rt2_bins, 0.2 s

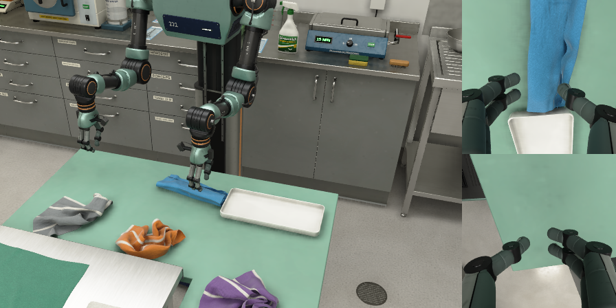R 481 -229 937, 0 0 -100, 100 0 0, 22, tips 0 -21 145, 12 19 146, -12 19 147. L 495 217 921, 1 0 -100, -100 4 -1, 48, tips 0 33 145, 12 -32 147, -12 -32 147. Base. Camera 1655 822 1884, -77 -33 -55, -40 92 1

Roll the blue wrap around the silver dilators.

0 128 128 128 128 128 128 210 128 128 128 128 128 128 128 128 128 128 128 127 128 128 128 165 128 126 128 128 130 128 128 131 128 128 128 128
